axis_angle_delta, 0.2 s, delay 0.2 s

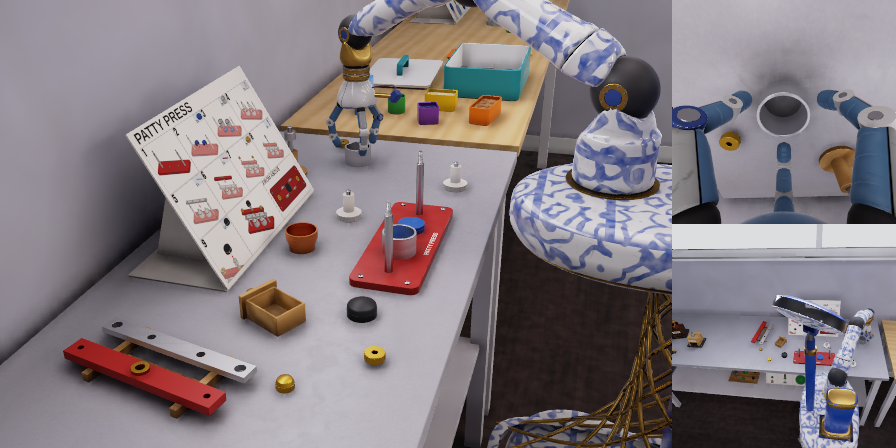R 606 -230 48, -1 2 -100, 51 86 1, 76, tips 0 -45 146, 40 23 147, -40 23 147. Base. Camera 116 1354 669, 29 -85 -45, -95 -31 -3

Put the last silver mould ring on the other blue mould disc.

position: 0.1 0.0 -1.6; rotation: -0.55 -0.83 0.07 0.1; gripper: 4.1; thumb: 0.0 1.3 0.0; index: -1.3 -0.8 0.0; middle: 1.3 -0.8 0.0
base: 0.0 0.0 0.0
